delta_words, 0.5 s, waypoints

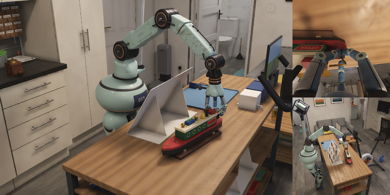R 331 627 1384, 5 100 -5, 96 -3 26, 21, tips 0 -9 146, 9 5 147, -31 18 147. Base. Camera 719, -1 37 93, 100 2 0

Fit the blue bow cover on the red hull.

R up 20 open 1t500500501i500500500m500500499
